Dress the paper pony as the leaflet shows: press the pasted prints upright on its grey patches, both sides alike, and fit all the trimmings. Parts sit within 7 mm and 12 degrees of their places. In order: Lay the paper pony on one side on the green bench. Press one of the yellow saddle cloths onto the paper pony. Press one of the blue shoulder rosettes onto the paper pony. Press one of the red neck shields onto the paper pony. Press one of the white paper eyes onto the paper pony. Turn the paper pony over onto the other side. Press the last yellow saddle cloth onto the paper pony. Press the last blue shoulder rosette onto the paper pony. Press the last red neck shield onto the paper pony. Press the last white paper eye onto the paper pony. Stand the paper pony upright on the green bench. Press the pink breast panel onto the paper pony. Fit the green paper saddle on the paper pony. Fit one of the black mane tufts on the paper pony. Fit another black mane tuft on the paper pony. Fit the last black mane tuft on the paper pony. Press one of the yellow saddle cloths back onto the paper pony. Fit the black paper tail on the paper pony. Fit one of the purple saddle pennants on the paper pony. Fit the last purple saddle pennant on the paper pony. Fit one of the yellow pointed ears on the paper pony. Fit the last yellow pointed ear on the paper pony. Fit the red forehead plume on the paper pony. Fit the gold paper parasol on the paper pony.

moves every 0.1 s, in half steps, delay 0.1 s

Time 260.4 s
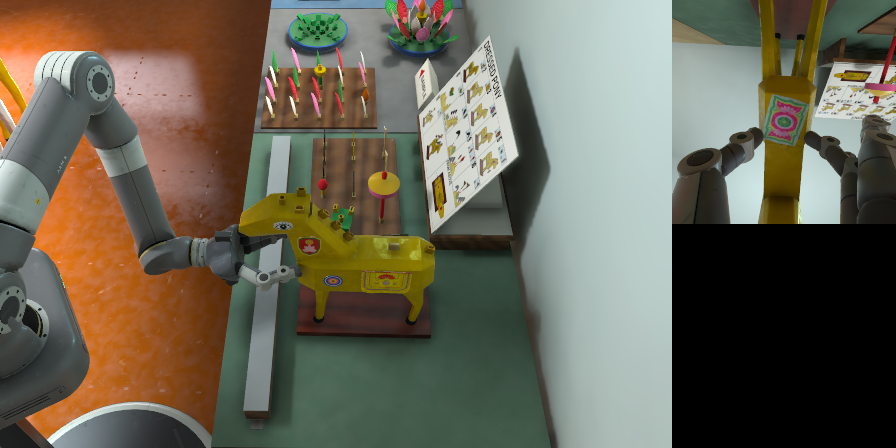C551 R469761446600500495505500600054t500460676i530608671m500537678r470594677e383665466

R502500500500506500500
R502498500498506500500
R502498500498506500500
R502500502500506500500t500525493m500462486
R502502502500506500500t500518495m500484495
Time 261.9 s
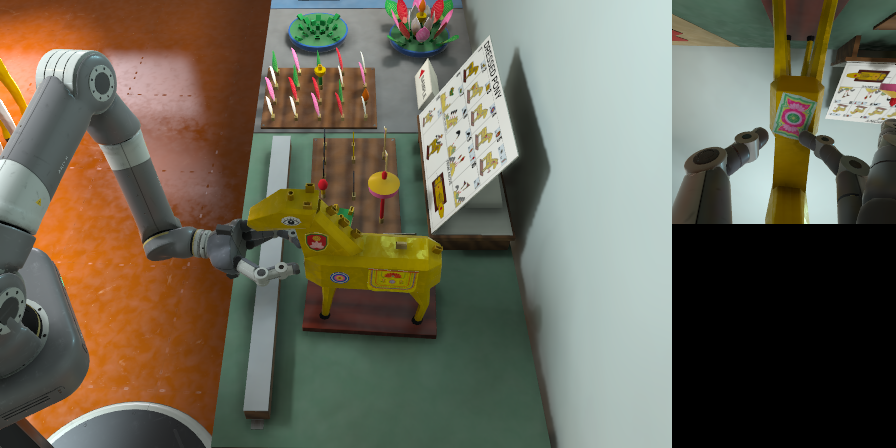C551 R469761447599500484516500599040t500467676i530623658m500531678r470625657e384664466

R498500502500498500500t500494500m500513501
R492500506500494500500t500486500m500523500
R496500508500492500500t500478500m500527499
R502500506500490500500m500514499
R508500506500490500500m500503499
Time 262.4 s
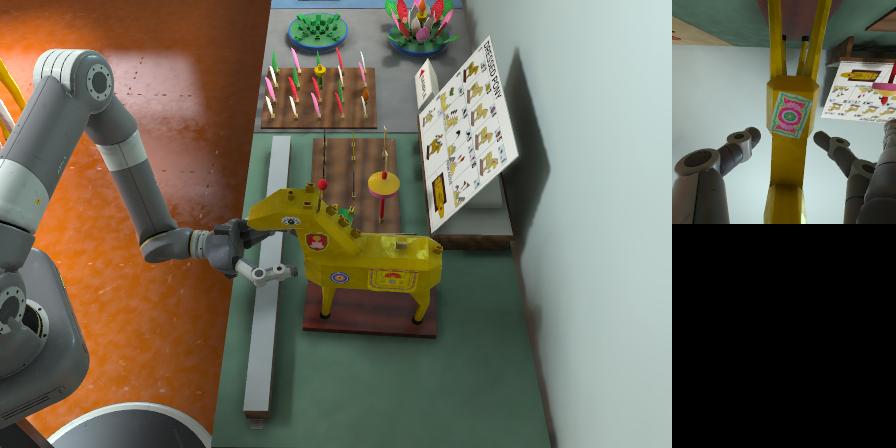C551 R468761448599500488512500599079t500453676i530624657m500555679r470625657e383664466

R506500506500490500500m500497500
R504500504m500497500
hold
hold
R500500500
hold
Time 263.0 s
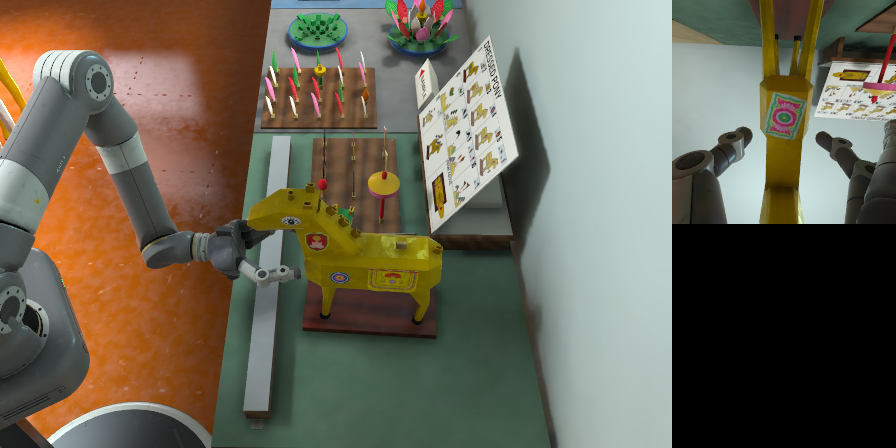C551 R469761449600500494506500600086t500445676i530625657m500554678r470625657e383664466

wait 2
R508500498
R518500499
R522498499500502500500
R520498499
R518500499
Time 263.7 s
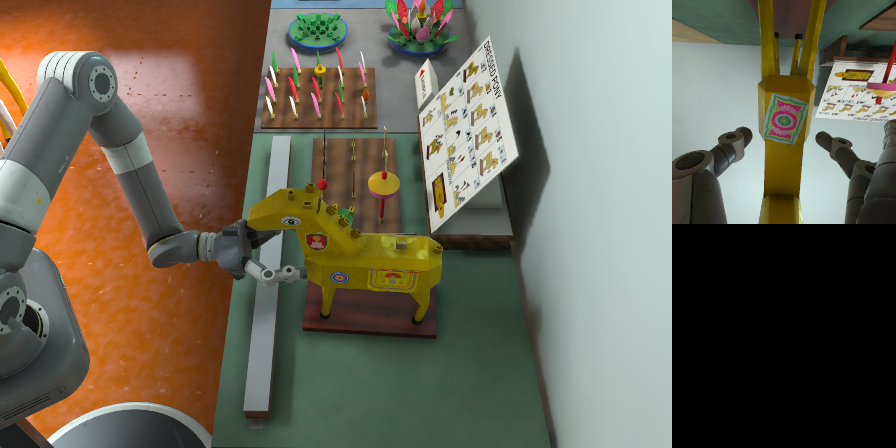C551 R473760449600500493507500600086t500445676i530625657m500554678r470625657e384665466

R516500499
R510500498500502500500
hold
hold
Rt500504500m500496500
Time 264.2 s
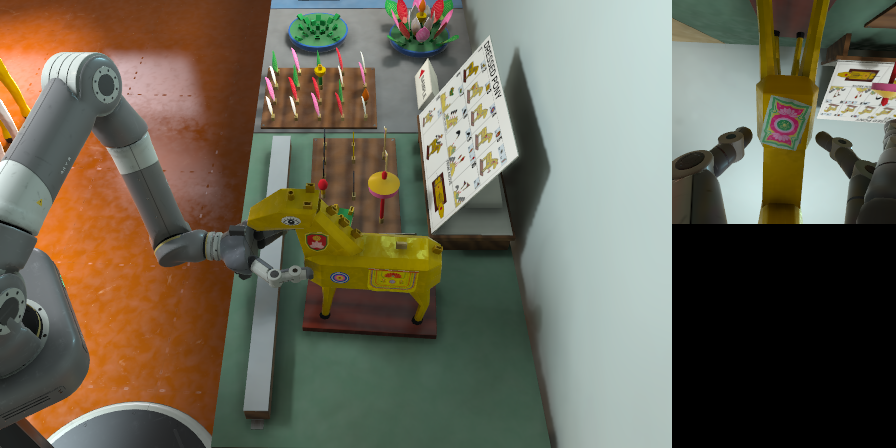C551 R475761449600500492508500600086t500445676i530625657m500554678r470625657e386665465

Rt500512500m500488500
Rm500488500
Rt500512500m500488500
Rt500512500m500499500
Rt500500499i500499501m500496499r500499501
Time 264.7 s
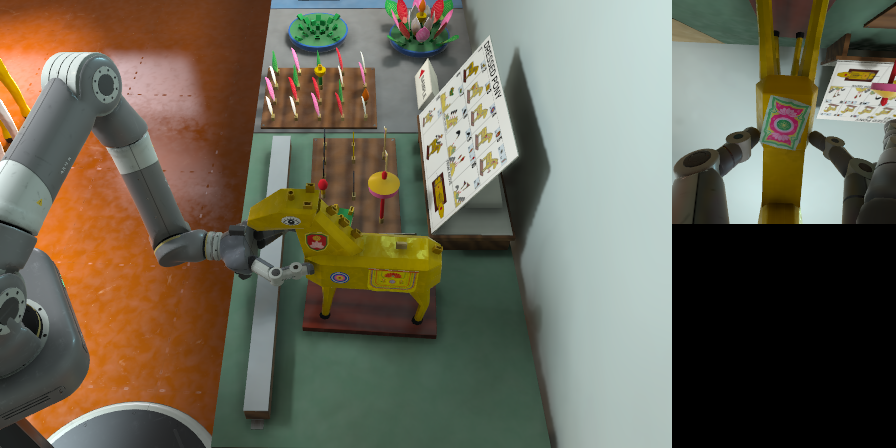C551 R475761449600500492508500600064t500456676i530625657m500544678r470625657e386665465

Rt500502499i500494505m500491498r500494505
Rt500502499i500493506m500487498r500493506
Rt500504499i500492506m500489498r500493506
Rt500507499i500492506m500488498r500492506
Ri500492506r500492506
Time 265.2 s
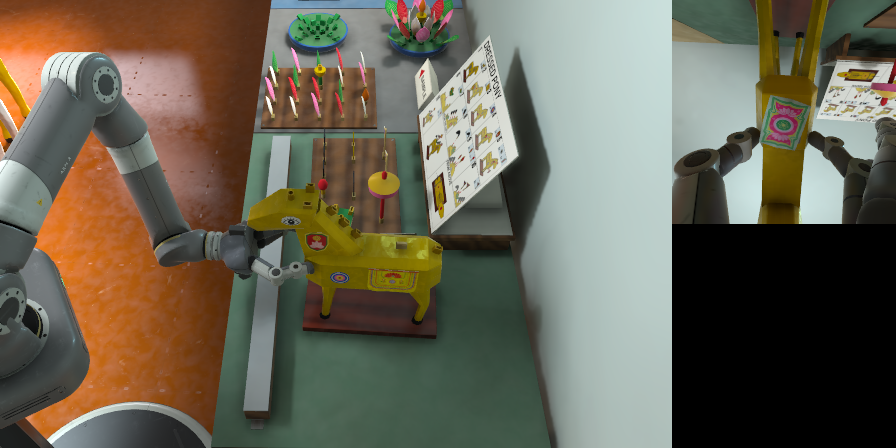C551 R475761449600500492508500600062t500457676i530617663m500542678r470618663e386665465

Ri500492505r500492506
Ri500492505r500492505
Ri500492505r500492505
Ri500492505
Ri500492505r500494503
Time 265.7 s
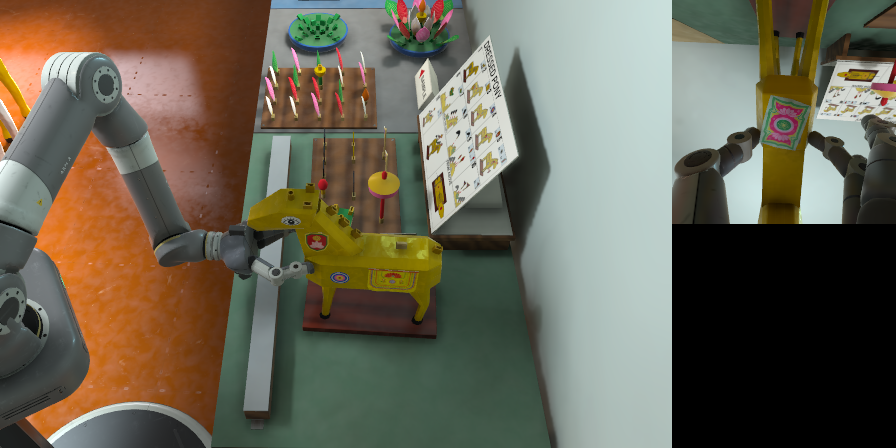C551 R475761449600500492508500600062t500457676i530605671m500542678r470605671e386665465

Ri500492504
Rr500495502
Rr500495502
hold
Ri500498501r500496502
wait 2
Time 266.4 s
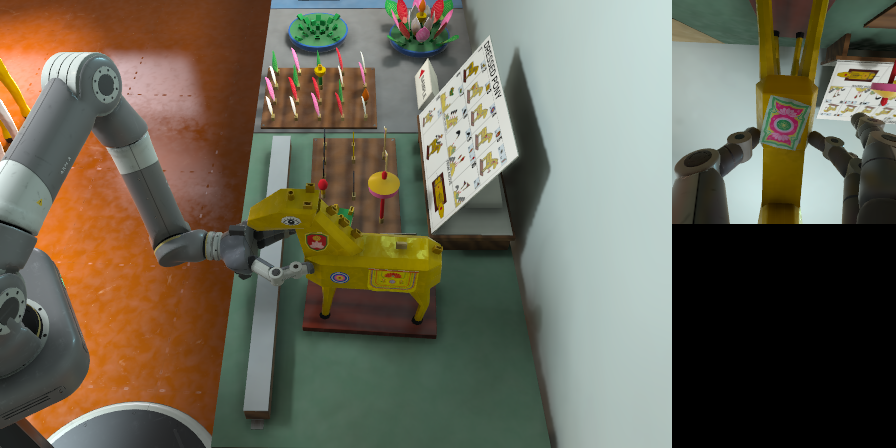C551 R475761449600500492508500600062t500457676i530596676m500543678r470596676e386665465

Rt500505499m500490499
R500500500500502500500t500504499i500502499m500491499r500502499
R498500500500504500500t500503499i500505498m500492499r500505498
R498500500500506500500t500502500i500507496m500493500r500507496
Ri500508496r500508496e510496496
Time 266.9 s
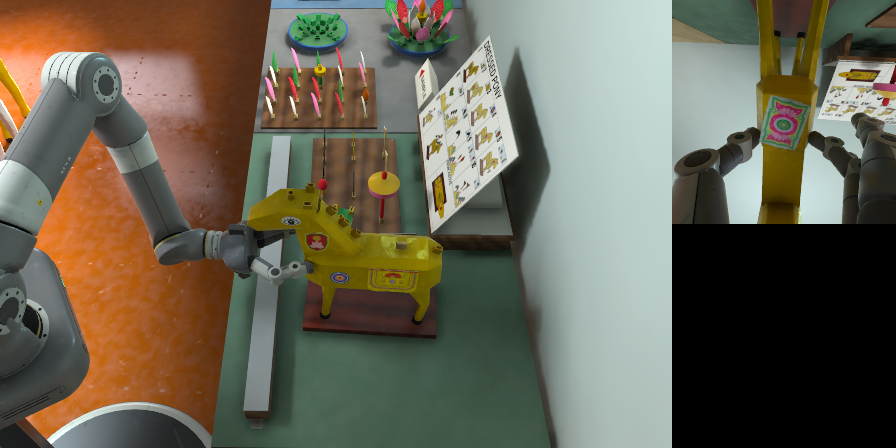C551 R475761449600500490510500600062t500458675i530597675m500543678r470598675e386665465

R500500500500504500500i500508496m500494499r500508496
R500500500500506500500i500507496m500494499r500507496
Ri500505497r500505497
R500500500500504500500i500504497r500504497
R500500500500504500500t500502500i500504497r500504498
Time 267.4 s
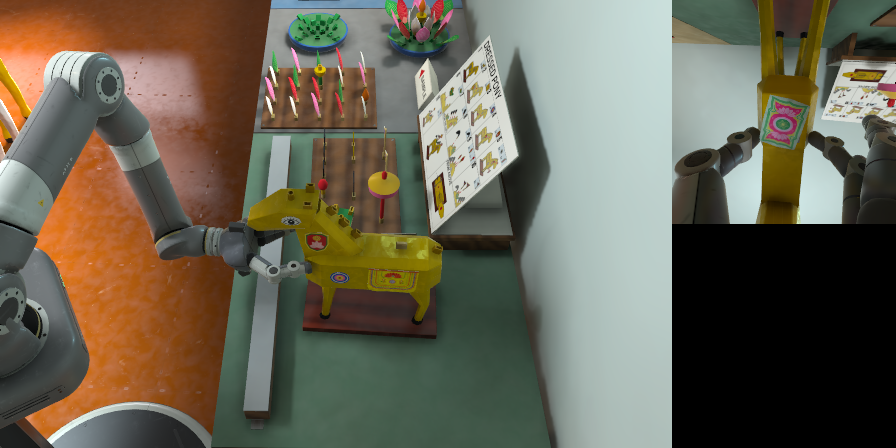C551 R475761450599499486514500599062t500457676i530608670m500543678r470608670e388664465

Rm500495500r500503498
R500500498500502500500i500503498
Rr500501499
hold
hold
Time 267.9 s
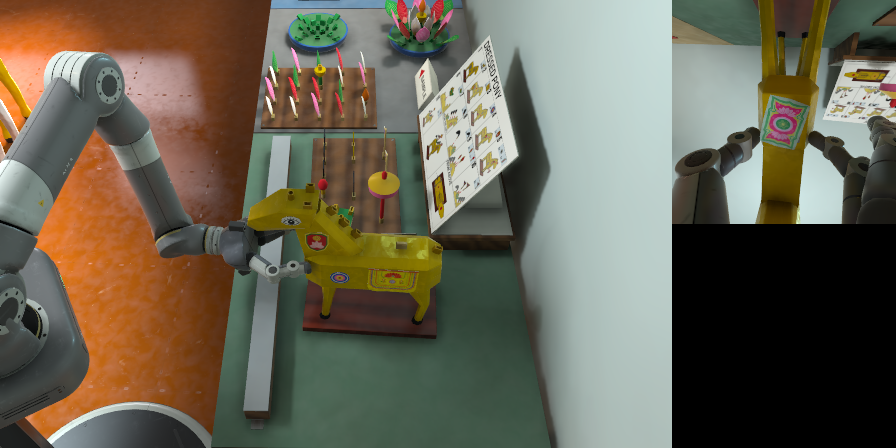C551 R475761450599499485515500599063t500457676i530612667m500543678r470611667e388664465

R500500498500500500500t500507499i500501499m500485498r500501499
R502500498500498500500t500517496i500498501m500472493r500499501
R502498498500496500500t500526493i500494504m500459487r500494504
Ri500493505r500492505
Ri500492505m500459487r500492505
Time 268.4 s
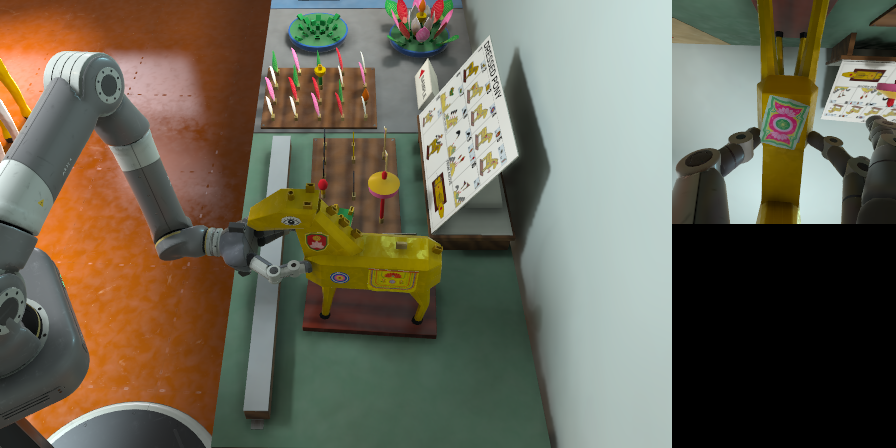C551 R475761449599500487513500599058t500460675i530609669m500541678r470609669e388664465

R502500498500500500500t500523494i500492505m500461488r500492504
Rt500522495i500492504m500463489r500493504
Rt500521495i500493503m500465490r500494503
Rt500520495m500466490r500495502
Rt500519496i500497501m500467491
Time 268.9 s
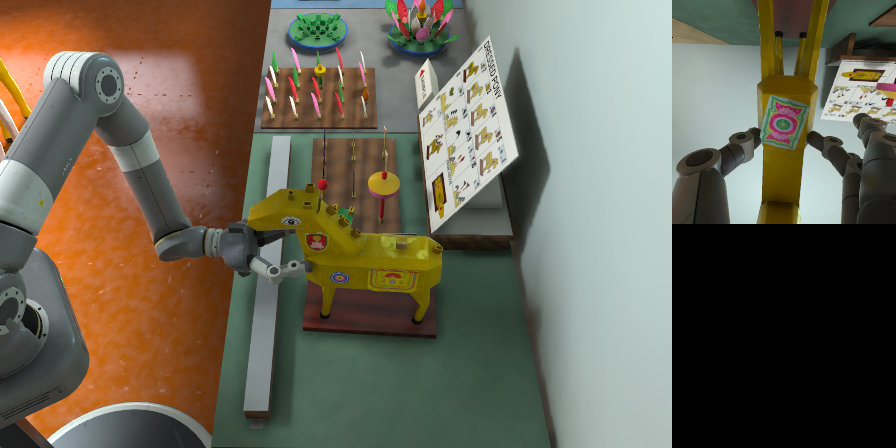C551 R475761449599500488512500599058t500460675i530597675m500541678r470598675e388664465

Ri500498501r500497501
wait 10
Rt500523494m500460487
Rt500525493m500458486
hold
hold
hold
hold
hold
R500498500500502500500
hold
R500500500500504500500
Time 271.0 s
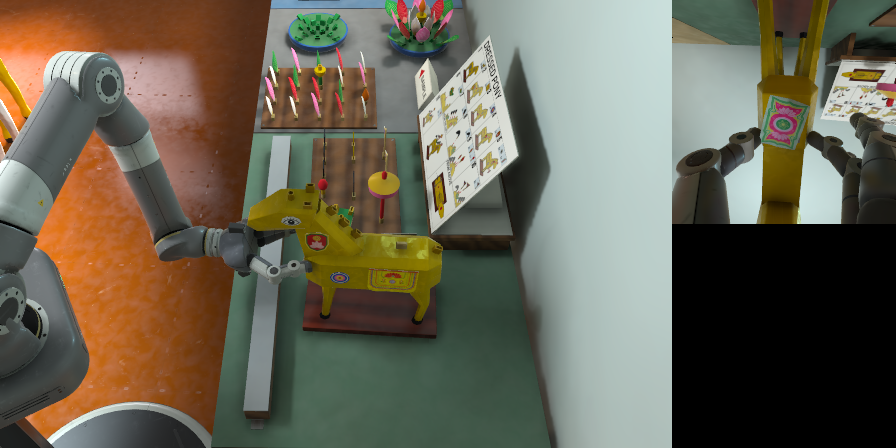C551 R475761449599500487513500599057t500460675i530594676m500541678r470595676e388664465

hold
hold
R500498500500504500500
hold
R500500500500504500500
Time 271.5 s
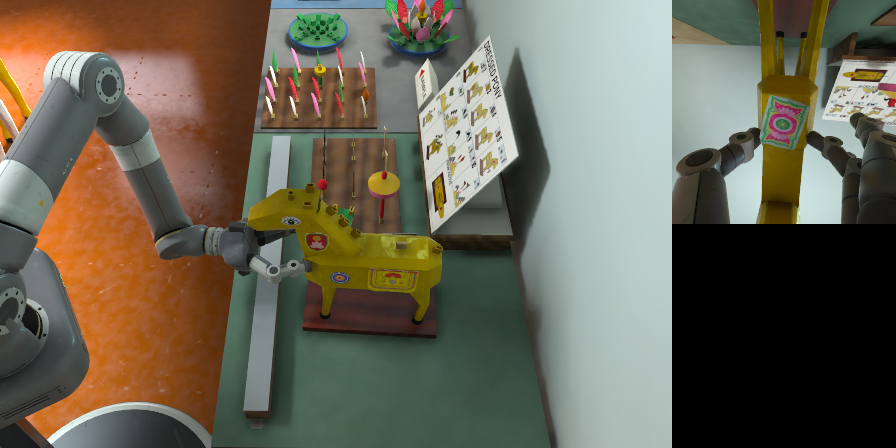C551 R475761450599500486514500599057t500460675i530594676m500541678r470595676e388664465

hold
hold
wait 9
R500500496
hold
hold
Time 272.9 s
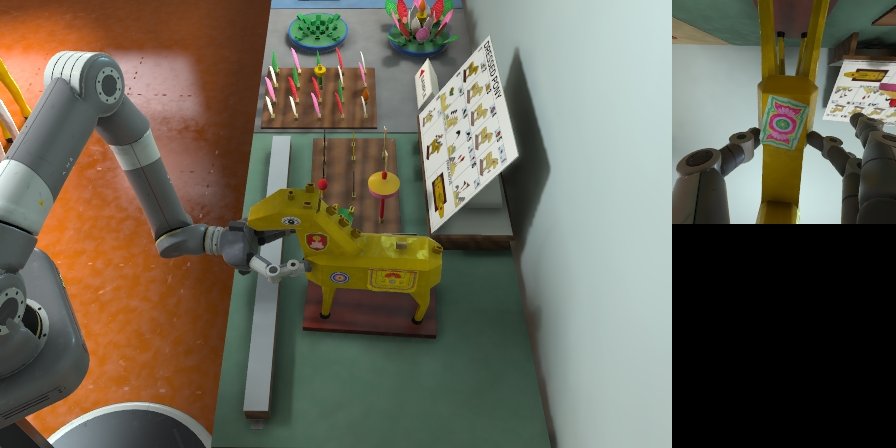C551 R475761450599500485515500599057t500460675i530594676m500541678r470595676e388664465

hold
Rt500520496i500499501m500466490r500499501
Rt500514498i500498501m500474494r500498501
Rt500509499i500499500m500481496
Rt500507499m500485497r500499500
Rt500505499m500488498r500501500
Rt500504499i500502500m500489498r500502499
Rt500503500i500504499m500491499r500504498
Rt500502500i500506497m500492499r500506497
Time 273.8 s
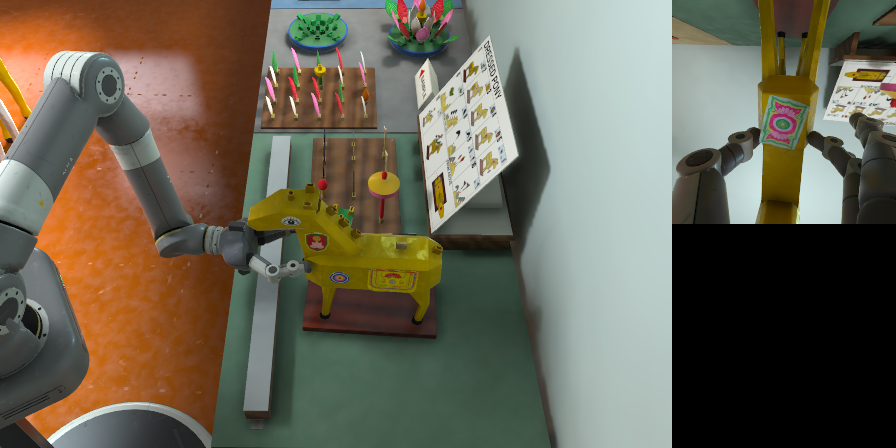C551 R475761450599500485515500599060t500459676i530595676m500542678r470594677e388664465

Ri500508496r500509496
Ri500509495m500493499r500509495
Rt500502499i500509495r500509495
Ri500508495m500494499r500507496
Ri500506496r500506496
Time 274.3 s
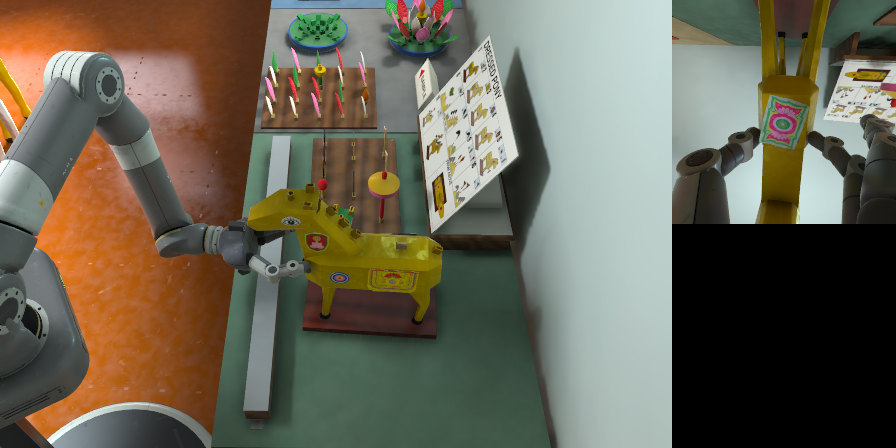C551 R475761450599500484516500599060t500459676i530606670m500542678r470606670e388664465

Rt500501500i500505497r500505497
R500500498m500495500r500503498
R496500500i500499501m500498500r500499501
R494500502500498500500t500499500i500496502m500501500r500497502
R492500504500496500500i500497502r500497502
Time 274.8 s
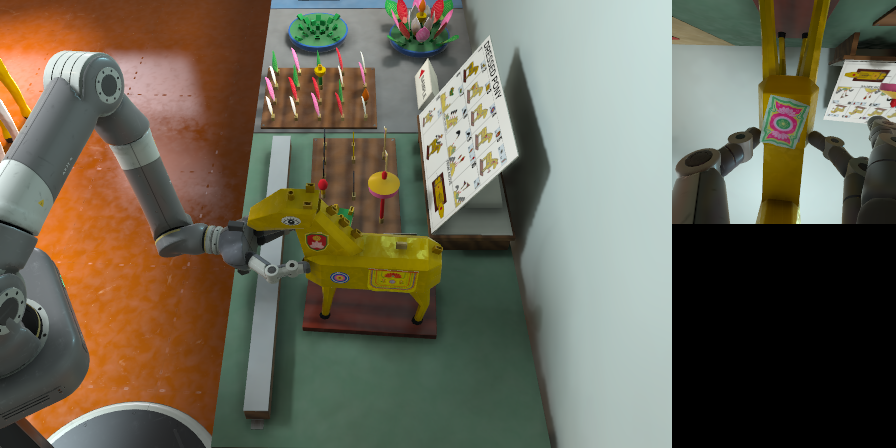C551 R474761450599500484516500599061t500458676i530611667m500543678r470611668e388664465

R492500506500494500500
R492500506m500499500
R492500504500496500500t500501500m500498500
hold
Rt500502500
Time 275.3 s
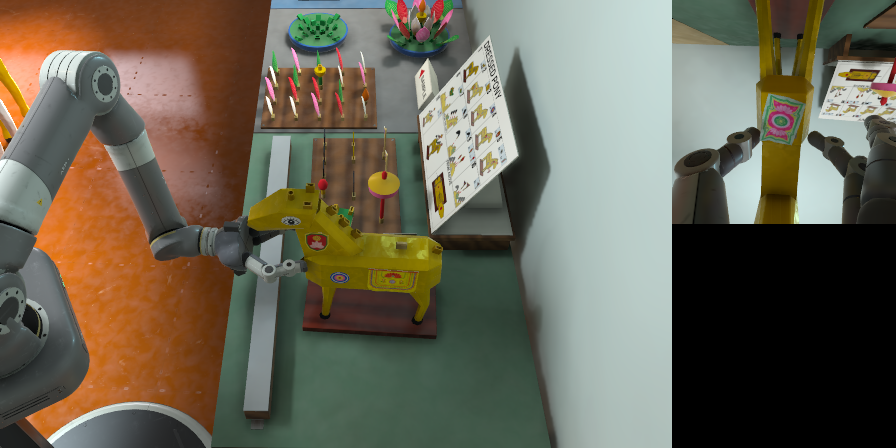C551 R472761451599500489511500599062t500457676i530609669m500542678r470609669e386664465

hold
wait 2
R500500502504502500500
R500498504508504500500t500502499
R498498506510504500500
R500498504510504498500t500503499
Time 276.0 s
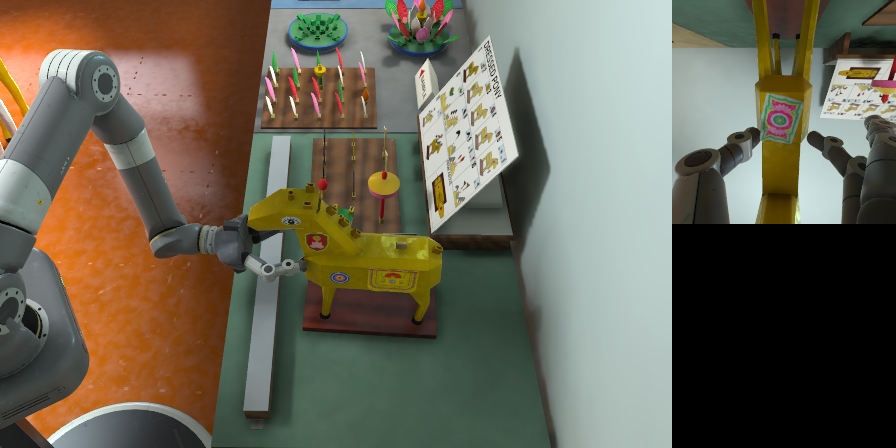C551 R472760451599500487513496599061t500457676i530609669m500542678r470609669e386663465

R500498504508504498500
R500498504508504498500
R500498504510502500500
R502498504510502500500
R502498504510504500500t500501500
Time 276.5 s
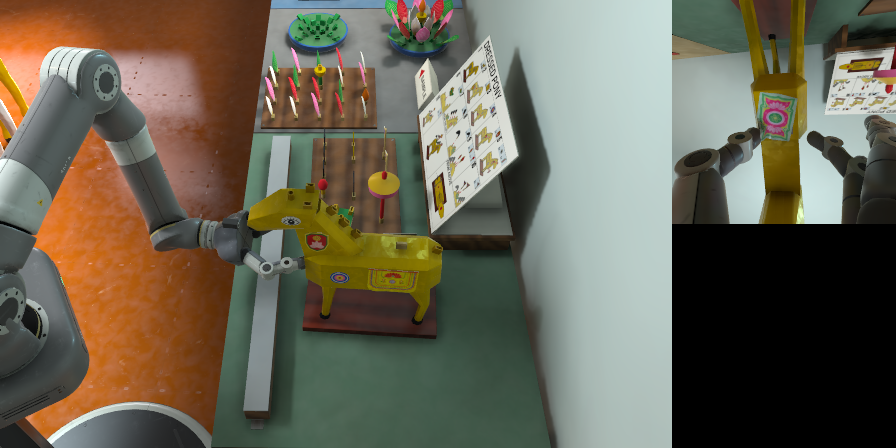C551 R472760452599501484516487598060t500459675i530609669m500542678r470609669e387662464

R502498504508504500500
Rt500501501
hold
hold
hold
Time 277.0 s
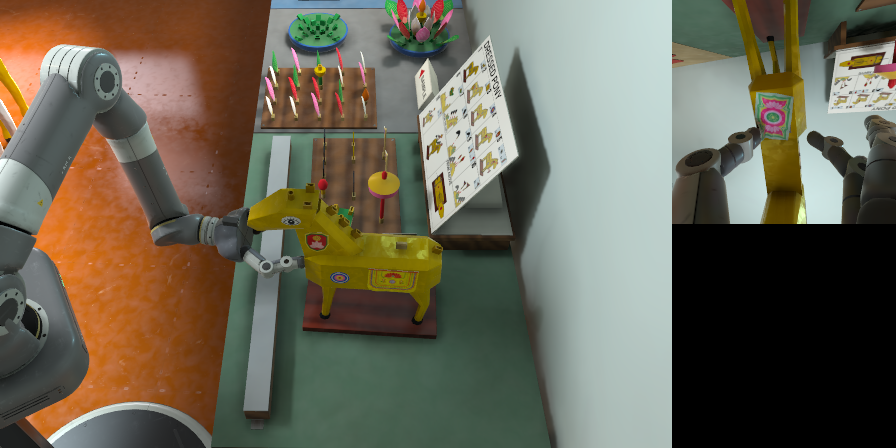C551 R472759453598502482518483597060t500459676i530609669m500542678r470609669e388660464

Rt500500501
Rt500499500
hold
hold
R500500498502494498500
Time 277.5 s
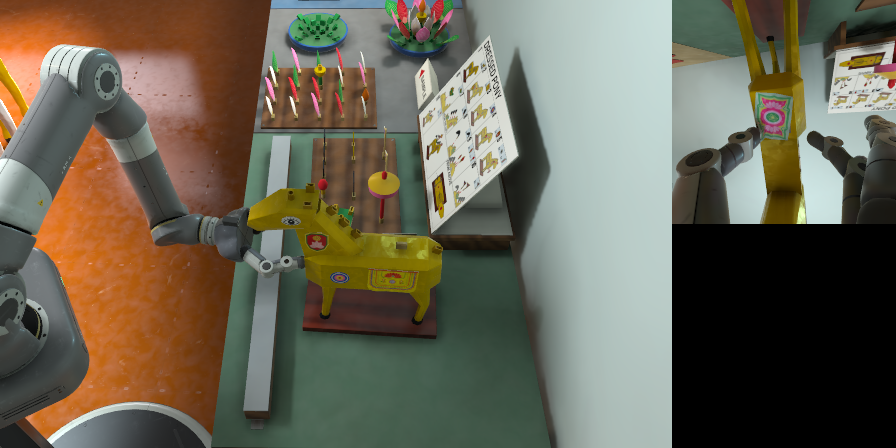C551 R472759453598502482518483597060t500458676i530609669m500542678r470609669e388661464

R496502498502488496500
R494502496500484496500
R494502496500484498500
R494500498502484498500
R494500498502486498500
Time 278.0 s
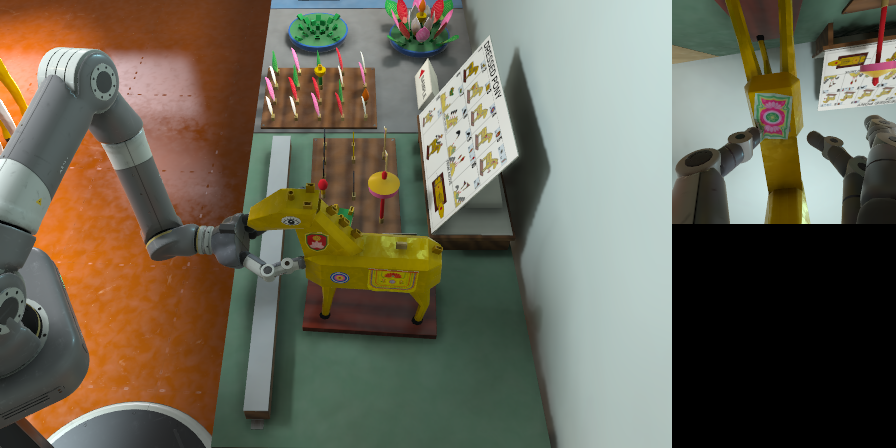C551 R471759452600500494506482598060t500458676i530609669m500542678r470609669e386662465

R494502496500488498500
R496502498500490498500t500501499
R498500498500494498500
hold
hold
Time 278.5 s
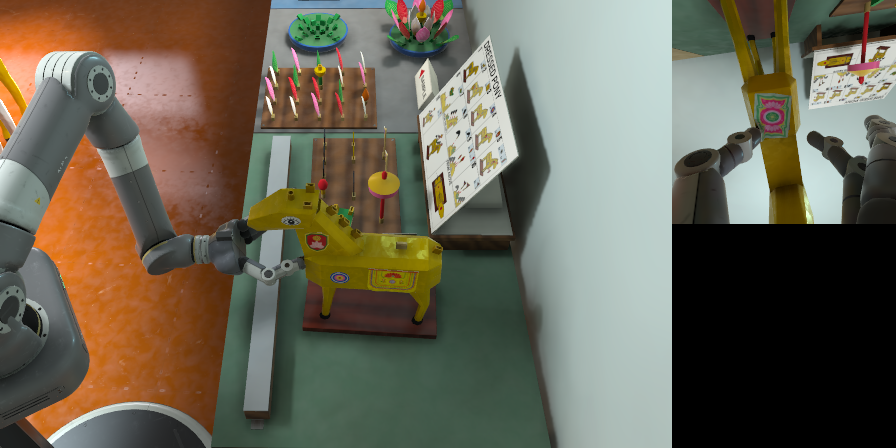C551 R469760452600498503497481598060t500458675i530609669m500542678r470609669e383665466

hold
hold
R500500498t500504501i500516488m500495500r500516488
R500500496
R502502494t500504501m500495500
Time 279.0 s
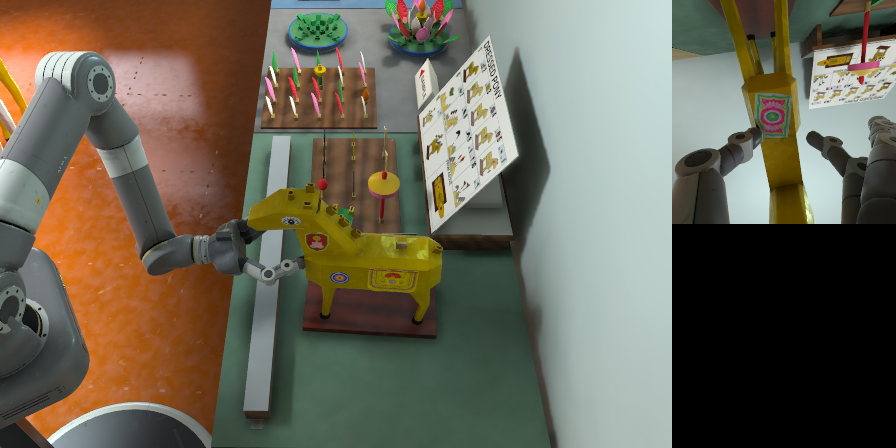C551 R469760452600498503497481598057t500460675i530617663m500540678r470617663e383665466

R502502494t500505500m500495500
R500502494t500505500m500495500
R500502494t500505500m500495500
R500502494t500505500m500495500
R500502494t500505500m500495500
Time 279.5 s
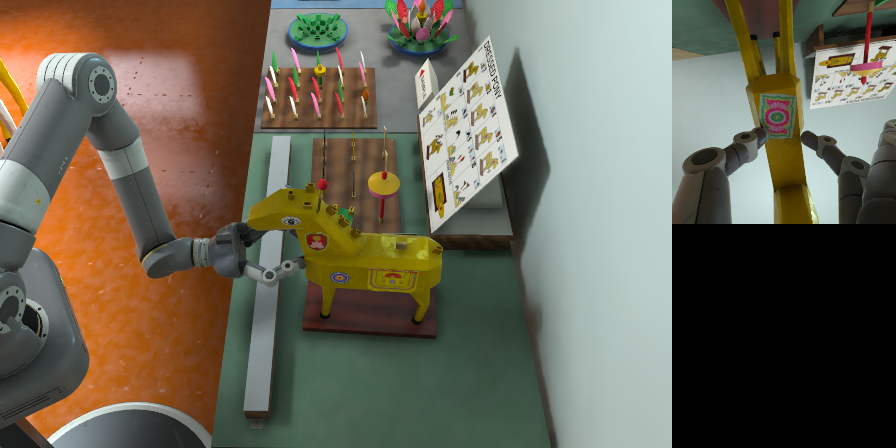C551 R470760450600498503497481598043t500466676i530625657m500532678r470625657e384666467

R500500494t500505500m500495500
R502500494t500505500m500495500
R502502494t500505500m500495500
R500502492t500505500m500495500
R500502494t500505500m500495500
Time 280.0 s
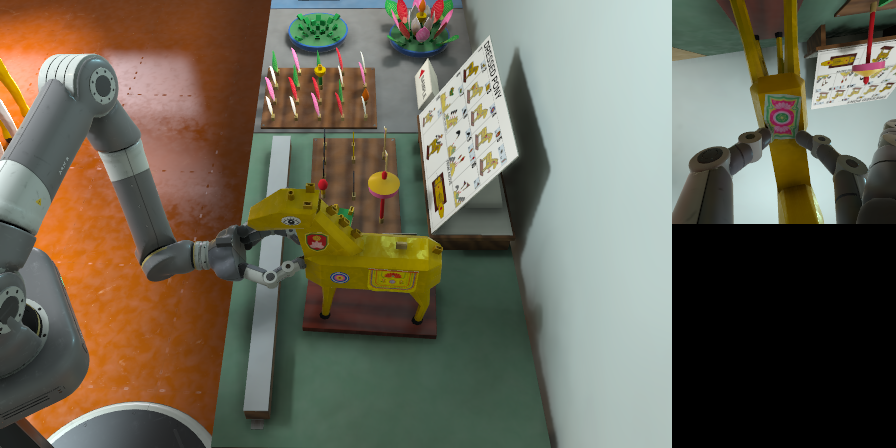C551 R470760448600498503497481598030t500472676i530625657m500525678r470625657e384666467

R500502494t500505500m500495500
R500502494t500505500m500499500
R502500494t500505500
R502500492t500505500
R502500492t500505500
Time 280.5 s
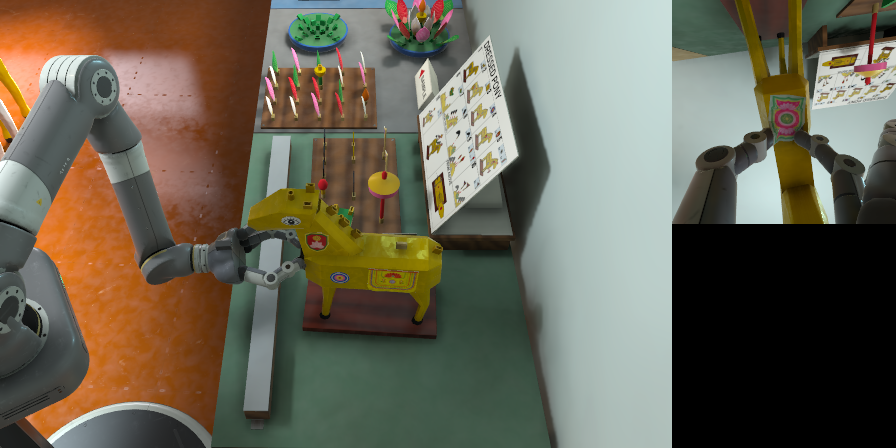C551 R470761447600498503497481598023t500478676i530625657m500524679r470625657e384667467

R502500492t500505500
R502500494t500505500
R502500494t500505500m500497499
Rt500506500
Rt500506500
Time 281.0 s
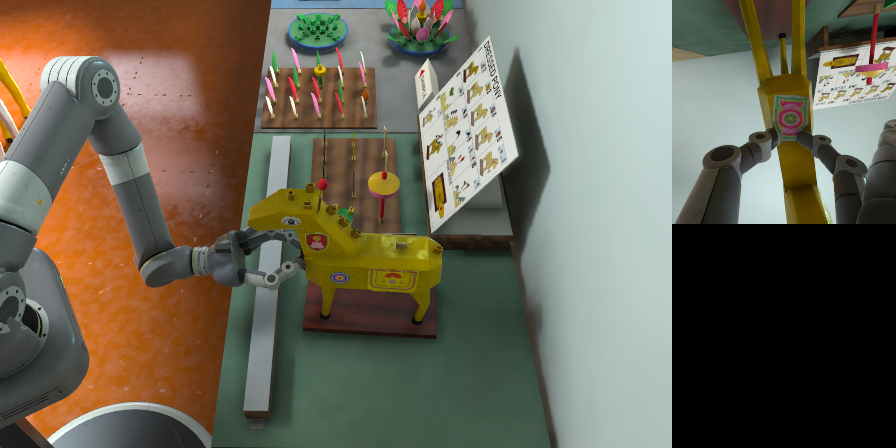C551 R469761446600498503497481598020t500485676i530625657m500528679r470625657e384668467

Rt500506500m500496499
Rt500505497i500499501m500488496r500499501
Ri500497502r500497502
Ri500497503r500497503
hold
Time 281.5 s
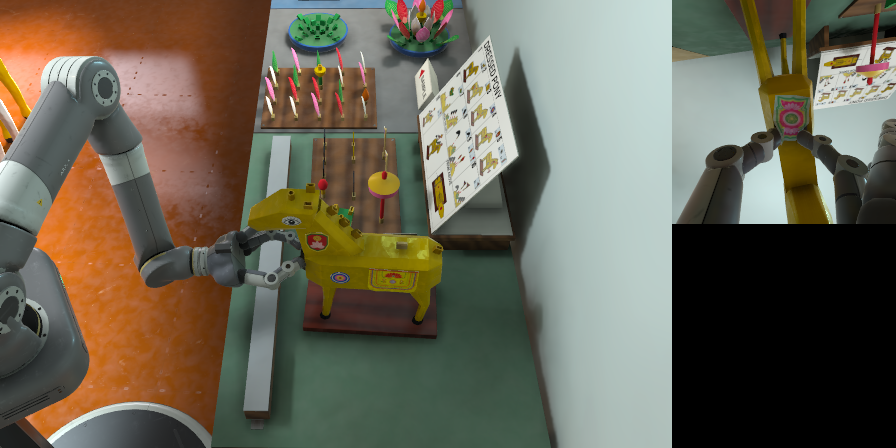C551 R469761445600498503497481598017t500486676i530622659m500527679r470622659e385668467

Ri500496504r500496504
Ri500497502r500497502
Ri500499501r500499501
R498502500
R494504502
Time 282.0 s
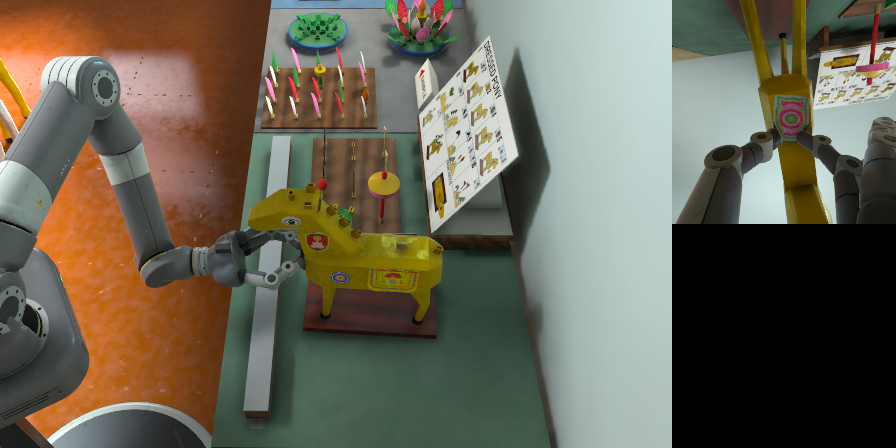C551 R469761446600498503497481598017t500486676i530617664m500527678r470617664e385668467

R492506502
R490506500
R494504500
hold
Rt500504499i500499500m500492498r500499500
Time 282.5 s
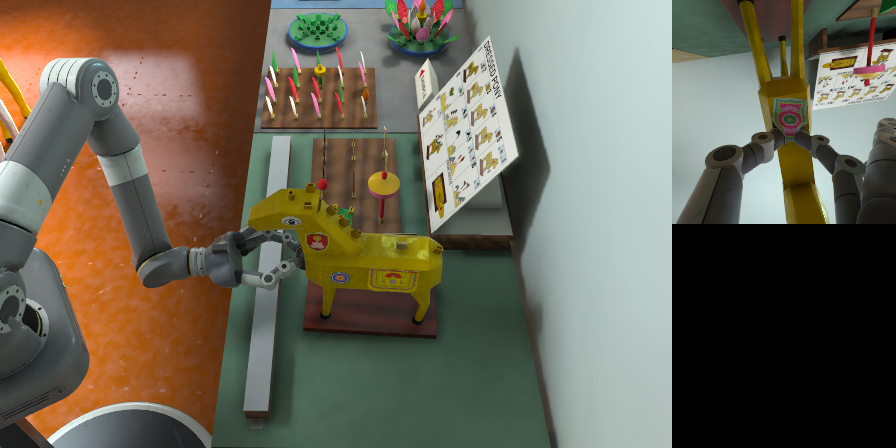C551 R468762446600498503497481598012t500488675i530620661m500524678r470620661e384669467

Ri500499501r500499501
hold
Ri500497502m500492498r500497502
Ri500499501r500499501
Rm500491498
Ri500499501r500499501
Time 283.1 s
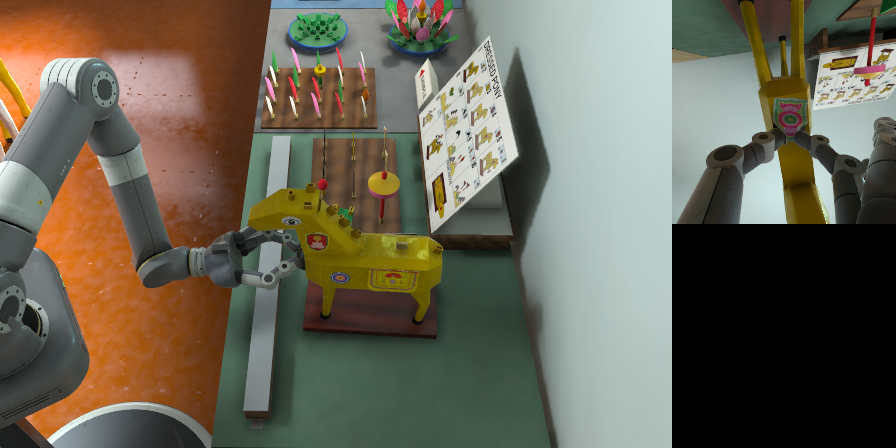C551 R468762446600498503497481598012t500489675i530617663m500524678r470617663e384669467

Ri500500499r500500499
Rt500504498
Ri500501499r500501499
Ri500497502r500497502
hold
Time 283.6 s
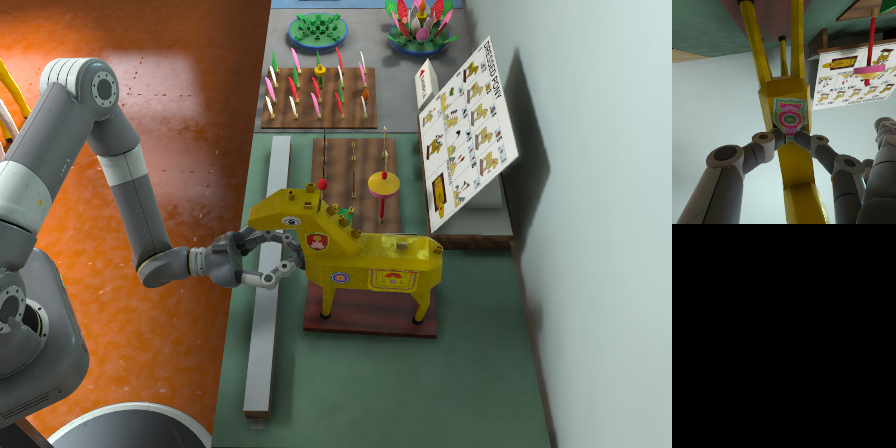C551 R468762446600498503497481598011t500489675i530618662m500523678r470618662e384669467

R498502498
R494506500
R490512502
R490514504m500491497
R490514504t500505499m500490497
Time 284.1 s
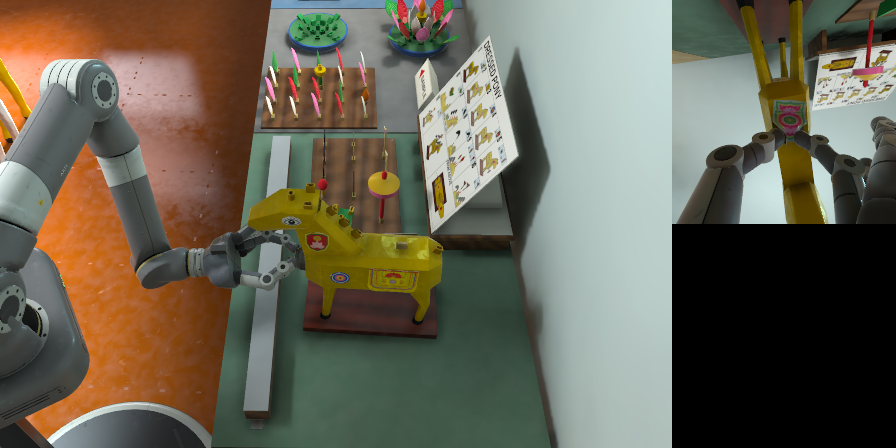C551 R466764446600498503497481598011t500489675i530614665m500523678r470614665e383670468

R490512502
R490510502t500505498i500499501r500499501
hold
R494500500
R494498500
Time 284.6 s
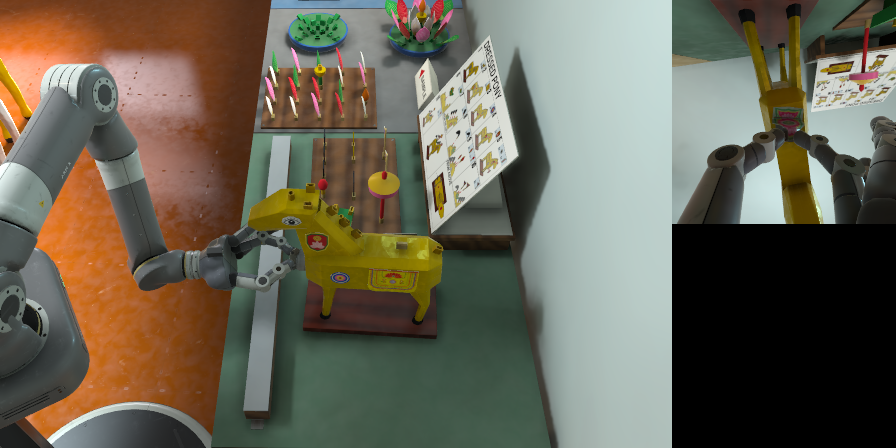C551 R464767447600498503497481598010t500489675i530614665m500523678r470614665e382673469

R494498500
hold
R498498498
Rt500507497m500489496
Ri500499501m500488496r500499501
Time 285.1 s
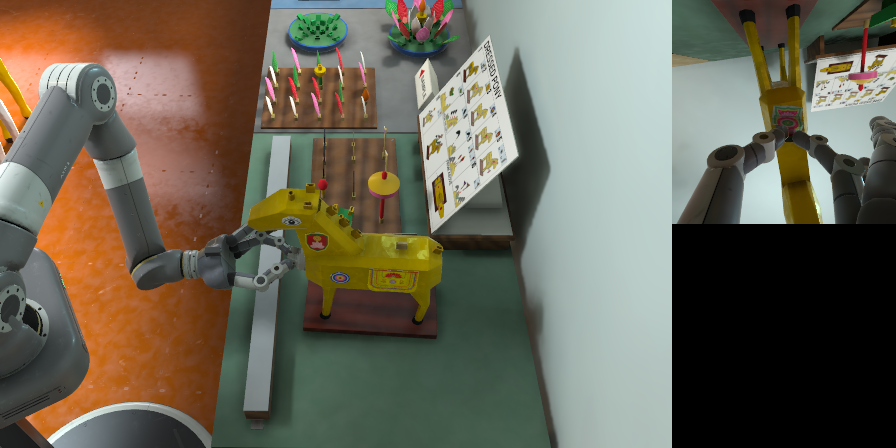C551 R463766447600498503497481598010t500489675i530613666m500522678r470613666e381673469

Rt500508497m500487496
Rt500509496i500498501m500486495r500498501
Rt500509496i500498501m500485495r500498501
Rt500510496i500498501m500484495r500498501
Rt500511495i500498501m500484494r500498501
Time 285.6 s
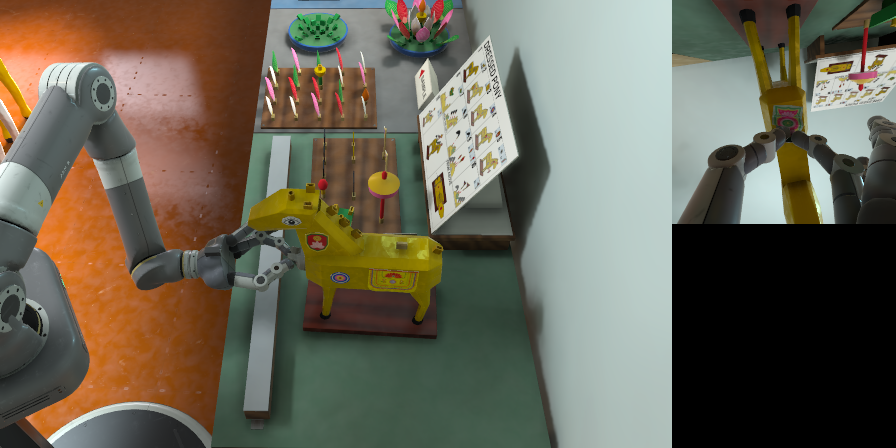C551 R463766447600498503497481598007t500490675i530611667m500520677r470611667e381672469

R504494498t500512495m500484494
R508488496i500498502m500482493r500498502
R508486494t500512494i500498502r500498502
R508486494t500513494i500496503m500480492r500496503
R510486496m500479491
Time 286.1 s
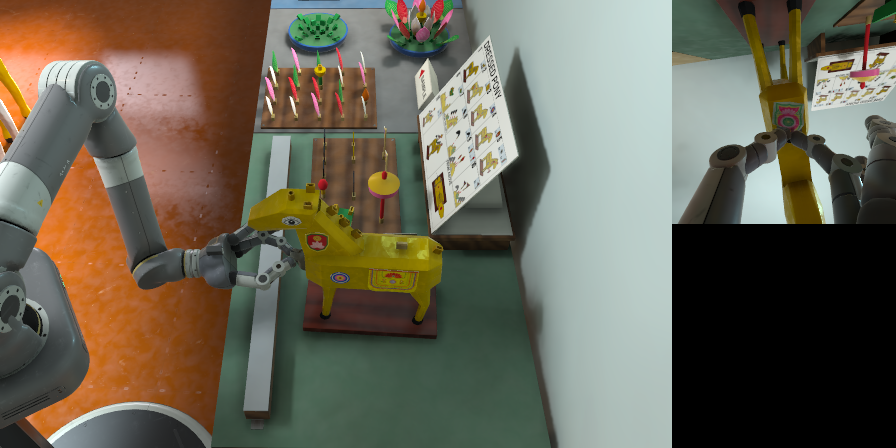C551 R465764447600498503497481598003t500492675i530609669m500518677r470609669e382671468

R512486499t500513493m500478490
R516490497t500512494i500498501m500475489r500498501
R516492495t500512494m500474488
Ri500498501m500472487r500498501
R502498500t500507497i500496502m500476489r500496502
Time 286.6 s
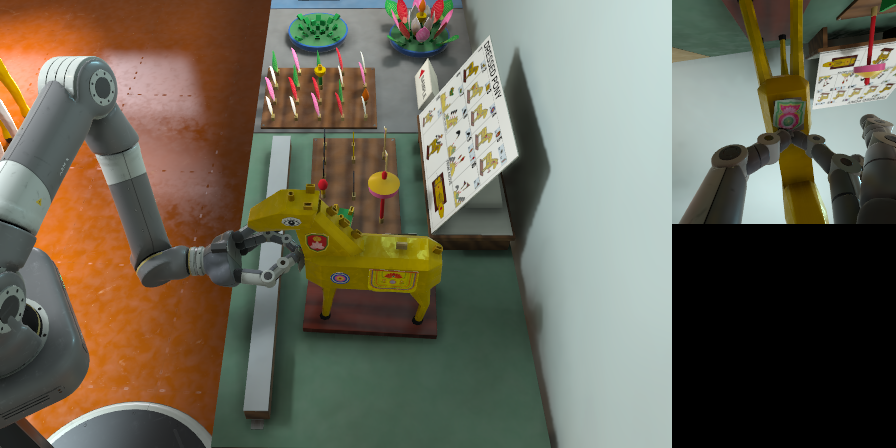C551 R468761446600498503497481598000t500497672i530605672m500519678r470605672e383668467

Rt500503500i500494503m500482492r500494503
Rt500504499m500480491
Rm500483493
R502500502500496498500t500502499i500501499m500494498r500501499
R502500502500490498500t500500499i500503498m500501500r500503498
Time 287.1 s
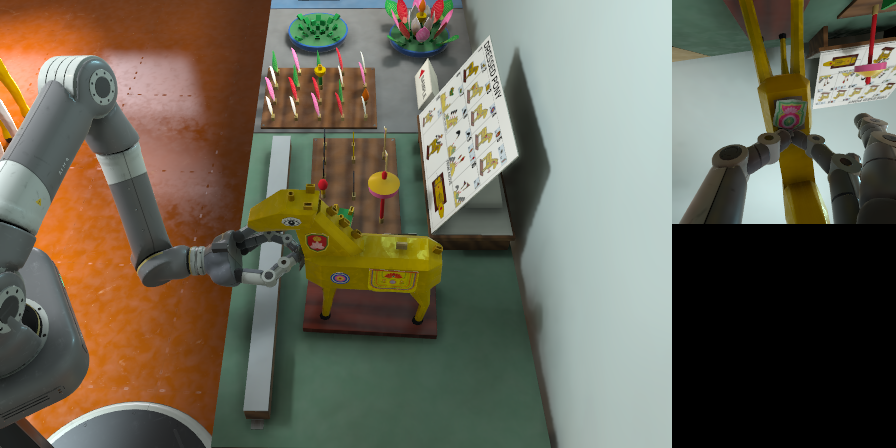C551 R468761446600498503497481598000t500497673i530599674m500519678r470599674e383668467

R502500502500488498500t500498500m500502500
R502500502500490498500t500496500m500504500e486516507
R502500504500488498500t500495501i500501500m500505500r500501500e475520511
R502498502500488498500t500481503i500511494m500505500r500511494e471524511
R500500502500490498500t500477503i500517489m500501499r500517489
